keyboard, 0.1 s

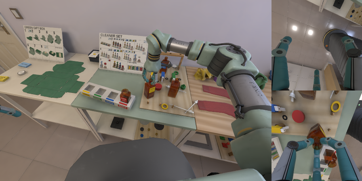R 92 437 492, 0 100 0, -61 0 -80, 19, tips 0 -17 146, 17 9 146, -14 8 146. L -463 313 136, 0 100 0, 79 0 61, 142, tips 0 82 147, 71 -41 147, -71 -41 147. Base. Head -8 47. Camera 589, 0 73 68, 100 0 0

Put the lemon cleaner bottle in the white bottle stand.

R> a7 f2 w15 x15
